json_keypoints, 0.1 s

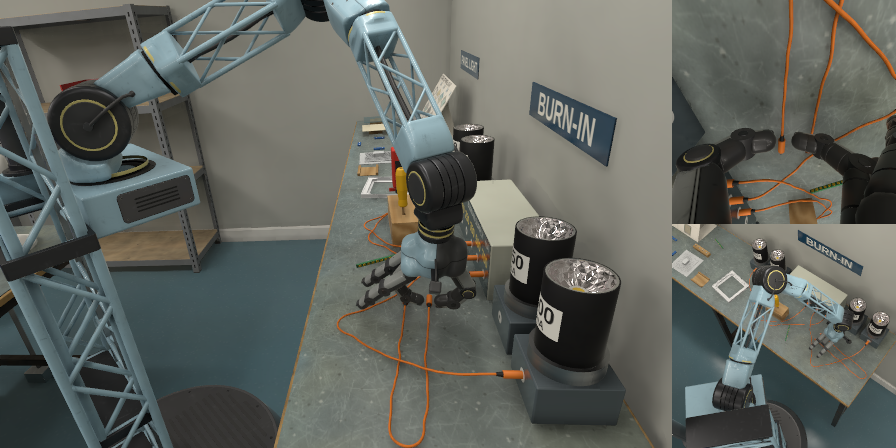R 415 -511 38, 14 17 -98, -58 81 6, 18, tips 0 -22 158, 30 125 157, 0 19 160, -30 124 158. Base. Camera -148 -926 547, 58 69 -43, 74 -67 -8
{"arm": {"points": [398.2, -531.4, 155.4, 425.5, -526.1, 37.2, 403.8, -495.4, 39.6], "thumb": [0.0, -21.7, 157.8], "index": [30.3, 124.6, 156.6], "middle": [0.0, 19.2, 160.4], "ring": [-30.3, 123.8, 157.9]}, "base": [0.0, 0.0, 0.000]}

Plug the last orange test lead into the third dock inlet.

{"arm": {"points": [400.1, -529.4, 145.5, 426.5, -523.3, 27.1, 403.8, -493.1, 29.6], "thumb": [0.0, -22.2, 158.1], "index": [30.3, 124.4, 156.6], "middle": [0.0, 18.5, 160.2], "ring": [-30.3, 124.9, 157.1]}}
